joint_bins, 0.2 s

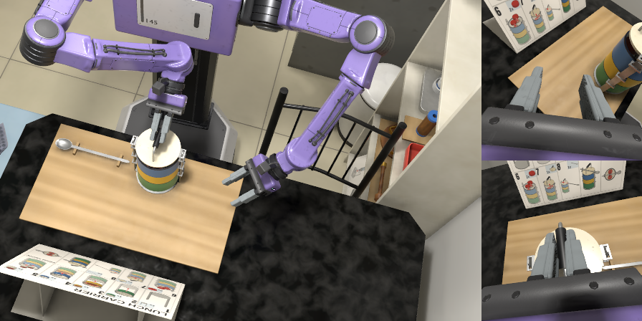R joints 102 8 73 126 1 124 80, 415 27 998, 81 -5 -59, -6 -100 -1, 15. L joints 147 58 2 114 27 -28 74, 507 249 958, 43 -70 -58, -85 -53 0, 53. Torso joints 766. Base. Camera 1149 201 2426, -45 3 -89, -18 98 12

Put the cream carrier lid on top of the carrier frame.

126 127 126 127 126 127 130 0 128 128 128 128 128 128 128 144 128 128 128 128
